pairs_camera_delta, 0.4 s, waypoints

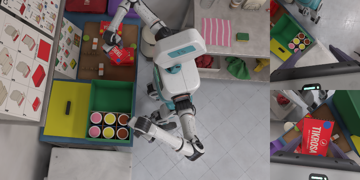R -140 -278 1779, 8 19 98, -71 70 -8, 114. L 26 226 1334, -3 29 96, 79 59 -16, 128. Base. Camera 1836, 3 -29 -96

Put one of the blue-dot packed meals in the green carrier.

R: position x=+25 y=+141 z=-58 rotation rx=-1.2 ry=+6.5 rz=+21.6 grip=-6 | L: position x=+0 y=+0 z=+0 rotation rx=+0.1 ry=+0.0 rz=+0.0 | base forward=+0 left=+0 turn_left=+0.0
